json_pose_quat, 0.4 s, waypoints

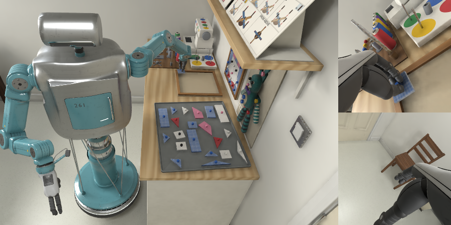R 422 -185 47, 0 0 -100, 100 0 0, 96, tips 15 -12 123, 21 106 124, 4 106 125. L -384 667 56, 0 0 -100, 99 -13 0, 6, tips 15 -35 124, 24 -53 125, 6 -58 125. Base. Camera 1007 38 986, -69 28 -67, 32 95 6
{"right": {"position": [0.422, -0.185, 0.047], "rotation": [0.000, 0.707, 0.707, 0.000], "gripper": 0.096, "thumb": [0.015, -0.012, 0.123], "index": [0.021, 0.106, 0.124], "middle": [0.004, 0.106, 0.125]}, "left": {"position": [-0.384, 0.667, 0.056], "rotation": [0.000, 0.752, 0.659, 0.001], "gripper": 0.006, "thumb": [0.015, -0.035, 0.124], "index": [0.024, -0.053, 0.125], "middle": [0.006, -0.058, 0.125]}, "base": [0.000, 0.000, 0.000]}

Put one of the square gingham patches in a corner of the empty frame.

{"left": {"position": [-0.385, 0.671, 0.056], "rotation": [-0.001, 0.767, 0.642, 0.001], "gripper": 0.000, "thumb": [0.014, -0.039, 0.123], "index": [0.023, -0.053, 0.124], "middle": [0.006, -0.055, 0.124]}}
